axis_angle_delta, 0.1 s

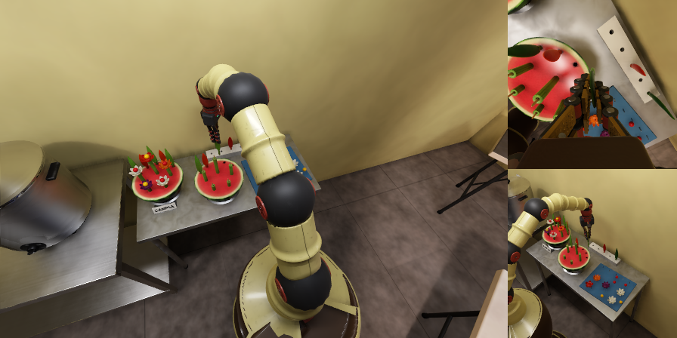R 731 -149 243, 1 0 -100, 60 -80 1, 6. Camera 40 145 982, 47 -36 -80, -60 -80 0

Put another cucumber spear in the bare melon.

position: -0.7 2.1 0.2; rotation: -0.02 0.02 1.00 17.0; gripper: 0.0
